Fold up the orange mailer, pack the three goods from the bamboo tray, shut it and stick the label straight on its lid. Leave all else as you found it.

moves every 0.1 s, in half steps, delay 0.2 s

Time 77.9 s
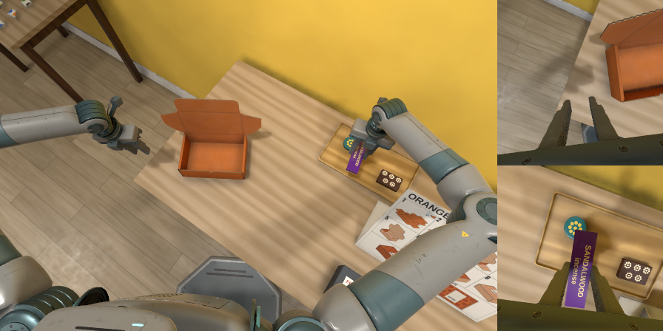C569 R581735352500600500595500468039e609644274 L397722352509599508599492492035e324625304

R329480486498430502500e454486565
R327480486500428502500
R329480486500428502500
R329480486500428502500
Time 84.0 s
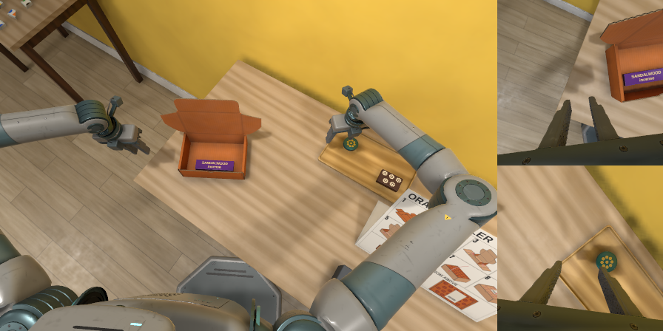C569 R583737370499599512600500502071e604647282 L397722352509599508599492492035e324624304

R522500504502508498500e495504508
Re495502508
hold
hold
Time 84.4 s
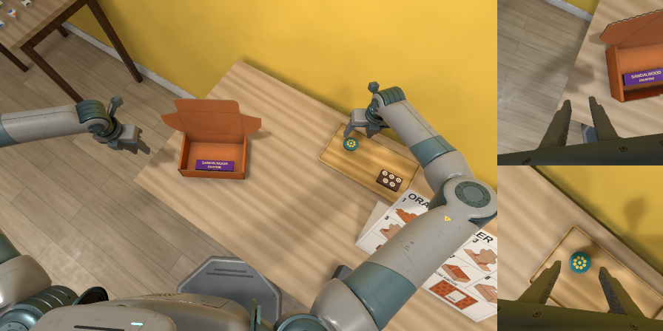C569 R591738372501599513600500493074e604648282 L397722352509599508599492492035e324624304

R498498498
hold
hold
hold
hold
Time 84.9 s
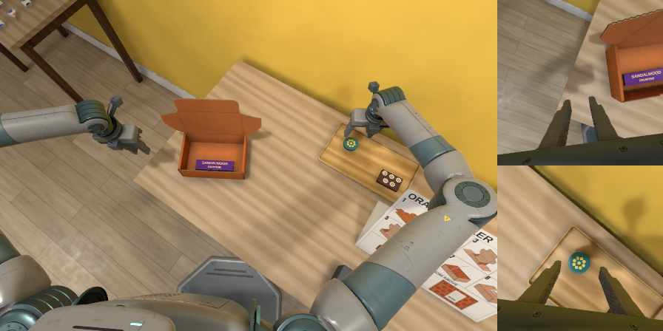C569 R591737373501599514600500493074e604647282 L397722352509599508599492492035e324624304

R498496498
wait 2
R498530498
R496566498
R496596496
R496600496
R498580496502500500500
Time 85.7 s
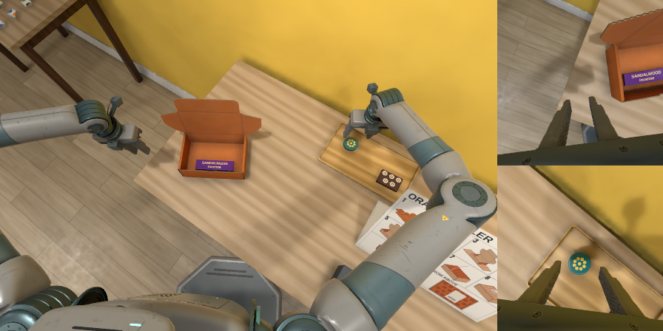C569 R591743372501599513600500493074e602652283 L397722352509599508599492492035e324624304

R500554498e487526511
R498526498
R498510498500500500494
hold
